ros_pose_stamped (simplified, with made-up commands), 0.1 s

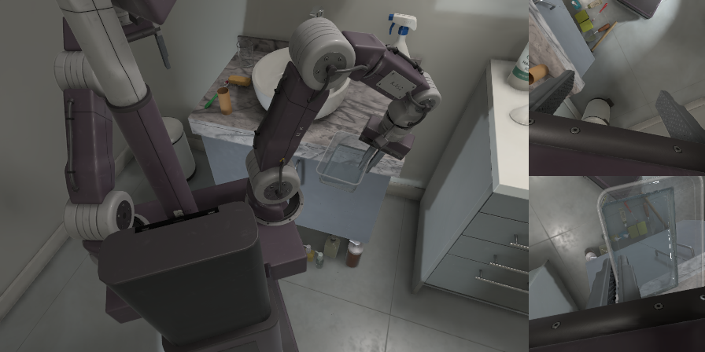R 102 -451 971, 17 20 -97, 64 72 26, 6. L 452 54 1161, 0 0 -100, -26 97 0, 110. Camera -414 -90 1665, 63 -11 -77, -25 -97 -7
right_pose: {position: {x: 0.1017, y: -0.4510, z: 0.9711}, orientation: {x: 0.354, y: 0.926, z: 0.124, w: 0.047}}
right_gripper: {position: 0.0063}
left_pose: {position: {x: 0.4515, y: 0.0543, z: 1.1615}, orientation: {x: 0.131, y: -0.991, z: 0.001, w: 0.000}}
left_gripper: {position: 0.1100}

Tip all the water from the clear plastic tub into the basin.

right_pose: {position: {x: 0.1256, y: -0.4547, z: 0.9802}, orientation: {x: 0.372, y: 0.918, z: 0.127, w: 0.052}}
right_gripper: {position: 0.0002}
left_pose: {position: {x: 0.4517, y: 0.0545, z: 1.1616}, orientation: {x: 0.131, y: -0.991, z: 0.001, w: 0.000}}
